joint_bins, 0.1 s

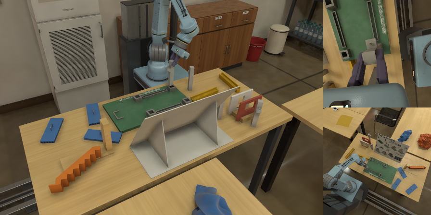R joints 32 -4 31 128 -54 70 -92, 362 -100 181, -1 -51 -86, -100 0 1, 21. Torso joints 380. Base. Camera 1395 -780 809, -68 42 -60, 51 86 2

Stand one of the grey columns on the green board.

128 128 128 128 128 128 128 43 128 128 128 128
